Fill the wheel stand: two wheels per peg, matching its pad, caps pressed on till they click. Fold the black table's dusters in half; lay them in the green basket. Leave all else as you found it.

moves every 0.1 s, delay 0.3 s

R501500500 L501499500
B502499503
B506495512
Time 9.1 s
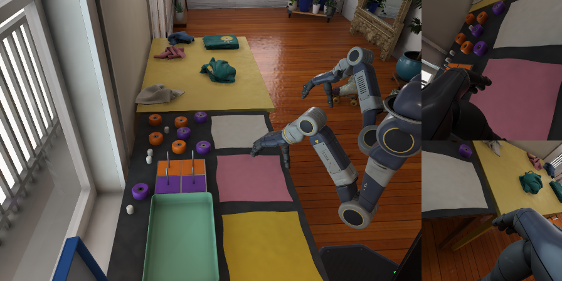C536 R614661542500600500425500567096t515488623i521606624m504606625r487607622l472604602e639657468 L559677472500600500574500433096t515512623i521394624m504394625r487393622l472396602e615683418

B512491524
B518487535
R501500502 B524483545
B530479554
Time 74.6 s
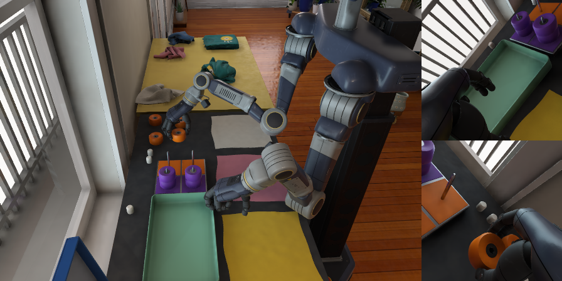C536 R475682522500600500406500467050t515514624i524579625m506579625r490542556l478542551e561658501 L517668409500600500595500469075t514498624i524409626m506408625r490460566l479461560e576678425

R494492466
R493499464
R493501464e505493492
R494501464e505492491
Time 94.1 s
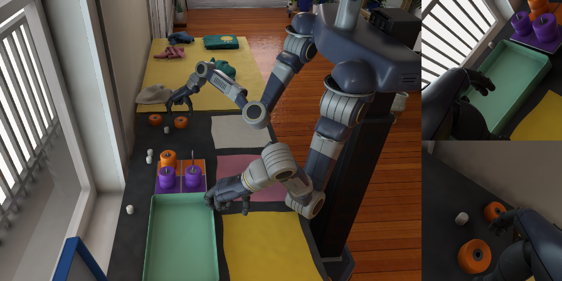C536 R474690568500600500401500512075t515501625i524592625m506592625r490540566l478539560e550659513 L517668409500600500595500469075t514498624i524409626m506408625r490460566l479461560e576678425

R501512500
R501514500
R501515500
R501514500
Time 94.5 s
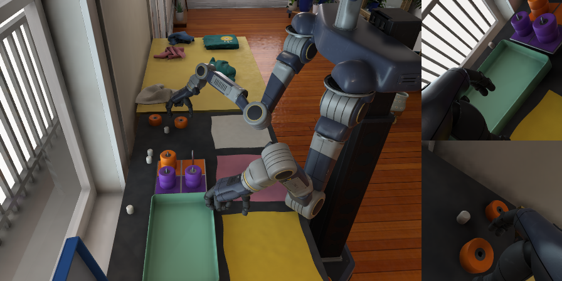C536 R474694567500600500401500512075t515501625i524592625m506592625r490540566l478539560e551661513 L517668409500600500595500469075t514498624i524409626m506408625r490460566l479461560e576678425

R502511501
R501508501
R501505500
hold
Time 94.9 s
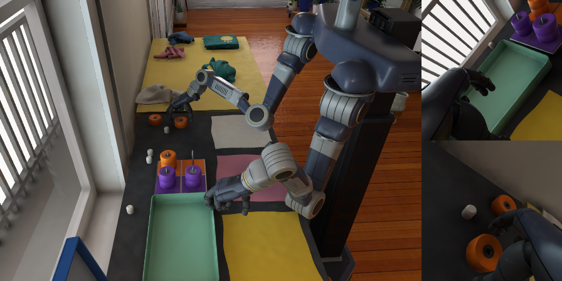C536 R474700567500600500401500512075t515501625i524592625m506592625r490540566l478539560e554663514 L517668409500600500595500469075t514498624i524409626m506408625r490460566l479461560e576678425

hold
R501499501
Rt500504500i500496500m500496500
Rt500511500i500488500m500488500
Rt500511500m500488500
Rt500511500i500490500m500490500
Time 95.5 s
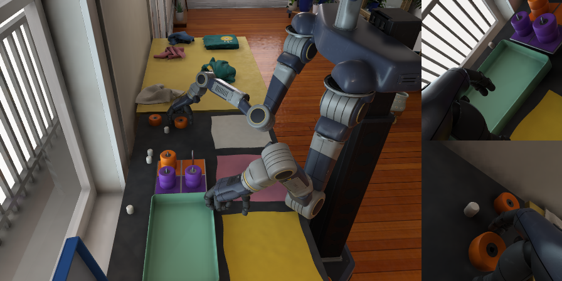C536 R474701567500600500401500512075t515501625i524592625m506591625r490540566l478539560e554664514 L517668409500600500595500469075t514498624i524409626m506408625r490460566l479461560e576678425

Rt500503500i499500500
Ri499499500m500499500
Rt500507499i499496499m500496499r500500499l501501498
Rt501514498i500492499m500493498r500500497l501500497
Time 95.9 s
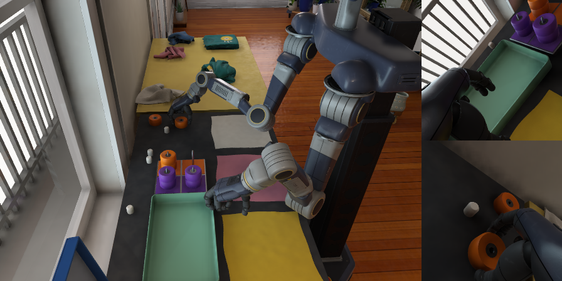C536 R474701567500600500401500512054t515512625i523581626m506580626r490540566l478539560e554664514 L517668409500600500595500469075t514498624i524409626m506408625r490460566l479461560e576678425

Rt501516498i500492499m500492498l501500497
Rt501518498i499490499m500490498r500500497l501500497
Rr500500497
Ri499490499l500500498
Rr500500497l500500498
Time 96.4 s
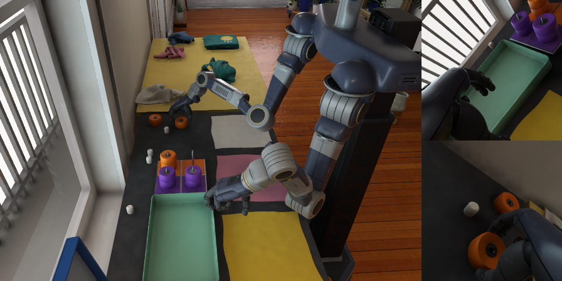C536 R474701567500600500401500512051t515513624i524579625m506579625r490540563l479539556e554664514 L517668409500600500595500469075t514498624i524409626m506408625r490460566l479461560e576678425

R501498500
R501493500r500501497l500501498
R501486501e493493497
R501477501e489490496
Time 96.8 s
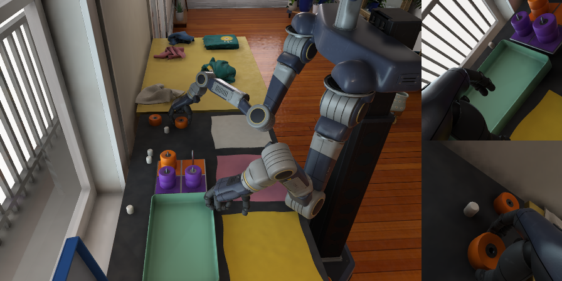C536 R474701567500600500401500512050t515513624i524579625m506578625r490540559l479539554e554664514 L517668409500600500595500469075t514498624i524409626m506408625r490460566l479461560e576678425

R501470500t502519497r500501499l500501498e488488496
R501464500e486487497
R501462500e484485498
R501462498500499500500t502518497r500501499l500501500e485484497
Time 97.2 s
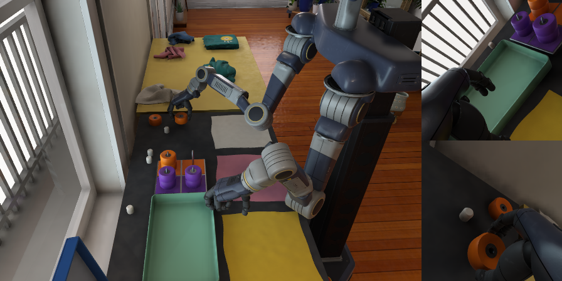C536 R474692567500600500401500512050t515513624i524579625m506578625r490541557l478541552e551660513 L517668409500600500595500469075t514498624i524409626m506408625r490460566l479461560e576678425

R502464493500497500500e487485496
R505473482499494500500e496490493
R507484471499490500500r499501499e506497489
R509493465500488500500e513502488
